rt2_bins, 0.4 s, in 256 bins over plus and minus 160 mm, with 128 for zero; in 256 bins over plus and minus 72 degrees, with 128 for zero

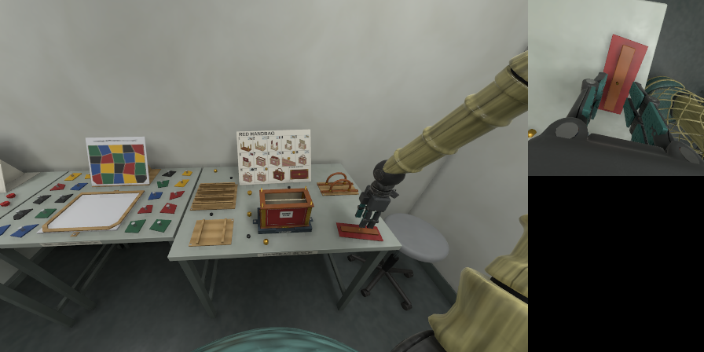R 481 -539 85, 0 0 -100, -93 37 0, 40. Base. Camera 134 -24 648, 78 -21 -59, -26 -97 0

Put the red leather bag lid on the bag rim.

0 128 127 110 128 128 128 164 128 128 128
